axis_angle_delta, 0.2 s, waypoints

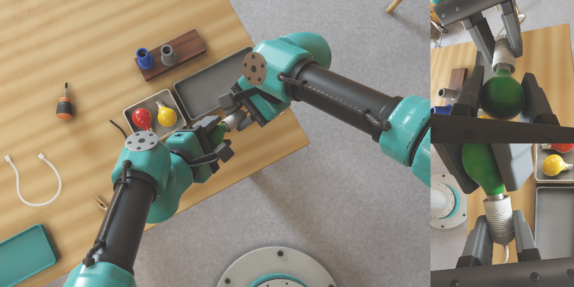R 644 -27 175, -13 56 -82, 96 29 4, 27. L 627 32 188, 39 -75 -53, -84 -7 -53, 44. Camera 491 86 964, 15 -6 -99, -36 -93 0

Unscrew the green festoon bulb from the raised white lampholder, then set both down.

right position: -0.1 0.0 0.0; rotation: 0.67 0.33 0.66 0.4; gripper: 0.0
left position: -0.1 0.0 0.0; rotation: -0.30 0.89 0.35 16.1; gripper: 3.8
